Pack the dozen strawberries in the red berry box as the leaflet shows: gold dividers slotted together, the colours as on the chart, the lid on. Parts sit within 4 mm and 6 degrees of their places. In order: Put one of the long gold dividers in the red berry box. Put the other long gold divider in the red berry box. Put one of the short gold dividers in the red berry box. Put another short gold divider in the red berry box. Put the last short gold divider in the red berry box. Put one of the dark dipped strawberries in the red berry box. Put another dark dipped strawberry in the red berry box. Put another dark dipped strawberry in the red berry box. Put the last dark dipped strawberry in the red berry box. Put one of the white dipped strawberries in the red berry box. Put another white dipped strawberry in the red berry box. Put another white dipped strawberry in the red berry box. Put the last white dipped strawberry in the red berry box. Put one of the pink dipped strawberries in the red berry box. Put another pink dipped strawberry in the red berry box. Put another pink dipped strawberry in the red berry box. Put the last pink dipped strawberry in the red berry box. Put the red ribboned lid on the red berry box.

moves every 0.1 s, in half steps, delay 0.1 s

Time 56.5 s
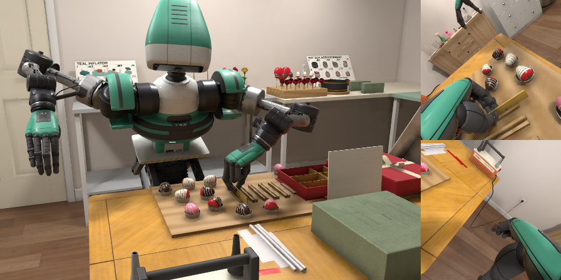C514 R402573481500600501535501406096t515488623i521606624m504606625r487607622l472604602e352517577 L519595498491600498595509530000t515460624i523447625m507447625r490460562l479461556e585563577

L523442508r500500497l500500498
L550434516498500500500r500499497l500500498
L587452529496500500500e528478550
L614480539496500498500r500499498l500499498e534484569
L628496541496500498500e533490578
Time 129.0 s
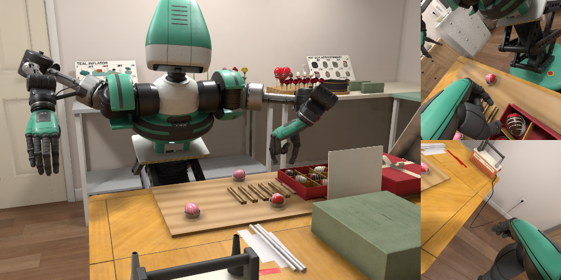C514 R402573481500600501535501406096t515488623i521606624m504606625r487607622l472604602e352517577 L552585524500600500596500472018t515477625i515430626m507457574r490460566l479461560e592552591

L399500521500568500500e472504432
L403502518502566502500e468502430
L415512517500558502500
L431526516500546500500
L461532509500526500500
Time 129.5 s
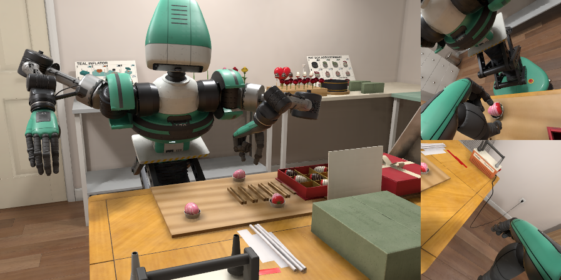C514 R402573481500600501535501406096t515488623i521606624m504606625r487607622l472604602e352516577 L529587528500600500566500425018t515477625i515430626m507457574r490460566l479461560e585554575

L484530503
L498520500500502502500
hold
L500500500500500500500
hold
